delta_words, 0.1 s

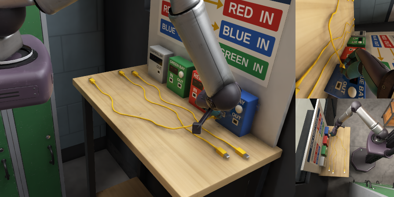R 240 480 792, 56 72 41, -59 0 81, 2, tips 17 35 124, 16 60 125, 7 46 63, -10 43 56, -22 41 51. Base. Camera 1413, 3 48 88, 100 -5 0

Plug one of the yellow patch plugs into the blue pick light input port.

R right 5 away 4 tipaway 0 close 2t502528488i505472487m500500500r500500500l501500501
